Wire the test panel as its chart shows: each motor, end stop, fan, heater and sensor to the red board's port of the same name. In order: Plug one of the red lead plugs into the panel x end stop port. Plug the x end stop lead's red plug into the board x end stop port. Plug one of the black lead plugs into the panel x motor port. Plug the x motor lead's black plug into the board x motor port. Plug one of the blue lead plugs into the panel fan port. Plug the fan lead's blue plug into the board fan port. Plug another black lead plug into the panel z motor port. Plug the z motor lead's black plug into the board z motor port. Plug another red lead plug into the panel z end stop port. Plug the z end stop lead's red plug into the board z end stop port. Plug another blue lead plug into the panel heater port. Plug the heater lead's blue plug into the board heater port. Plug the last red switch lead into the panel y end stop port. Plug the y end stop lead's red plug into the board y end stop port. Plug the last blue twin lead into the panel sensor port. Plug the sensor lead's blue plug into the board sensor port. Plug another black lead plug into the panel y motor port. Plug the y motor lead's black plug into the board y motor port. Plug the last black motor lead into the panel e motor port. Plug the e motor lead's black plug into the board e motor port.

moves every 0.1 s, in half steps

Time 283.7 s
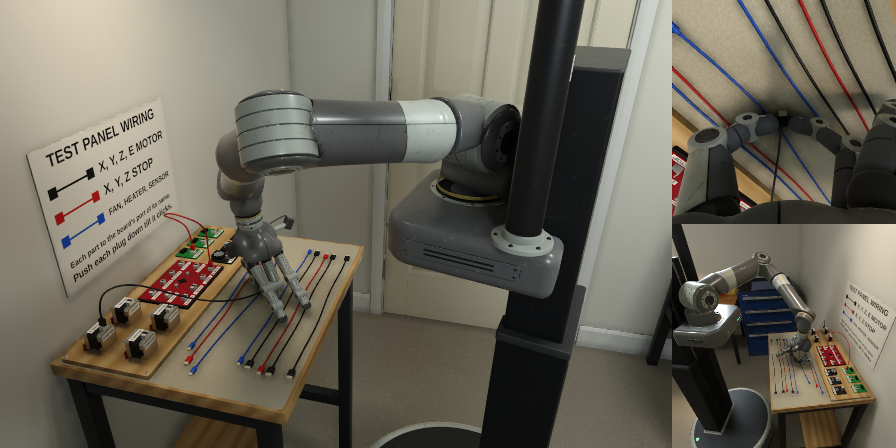C527 R456673506514599504559495419011t500481658i530623658m500516660r470625657e477555423

R497500496514498473500
R496500498515498472500
R496500500515498472500
R496502500514498473500
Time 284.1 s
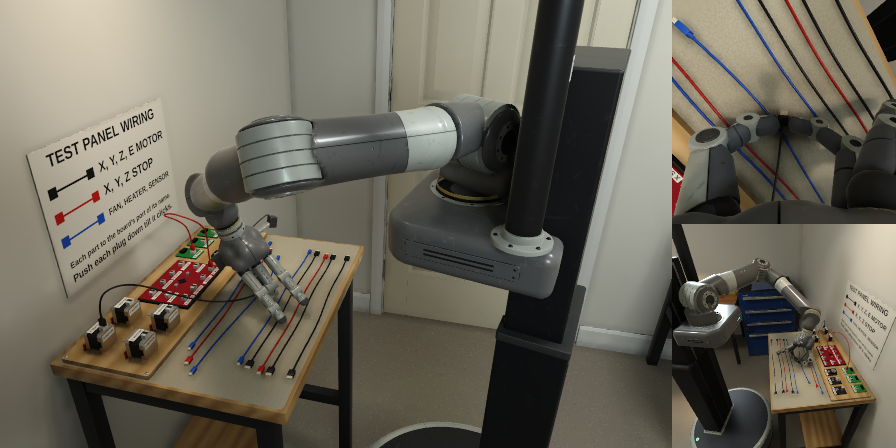C527 R456673506534593515559491420010t500482657i530623658m500516660r470625657e478562420

R498502499514498473500
R498502499513498475500
R500502500508498484500t500500501
hold
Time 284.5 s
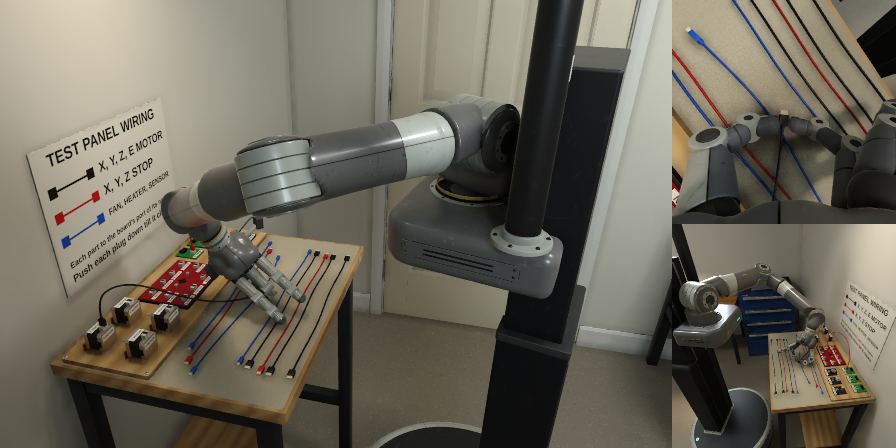C527 R456673506547585523558489420010t500482657i530623658m500516660r470625657e478569420

hold
R500502500t500503501m500496500
R498502499t500504501m500495500
R499502497m500495500
